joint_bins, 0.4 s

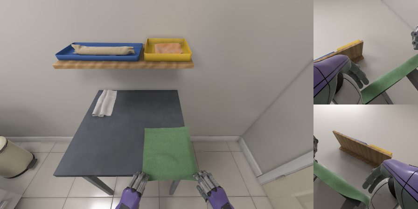R joints 40 58 -103 101 -104 -78 141, 290 -166 -3, 75 36 -56, 50 24 83, 46, tips 15 17 125, 22 78 125, 4 77 125, -13 77 122. L joints 18 42 -73 101 -112 -59 129, 290 50 -9, 75 -35 -56, -51 23 -83, 45, tips 15 -17 124, 21 -77 125, 4 -77 125, -12 -77 122. Torso joints 434. Base. Head 0 45. Camera 167 0 560, 71 0 -70, 0 -100 0

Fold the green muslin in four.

133 125 132 127 133 136 128 121 128 128 128 128 128 128 128 128 128 128 128 128 135 124 131 126 133 136 127 121 128 128 128 128 128 128 128 128 128 128 128 128 128 128 128 128 128 128
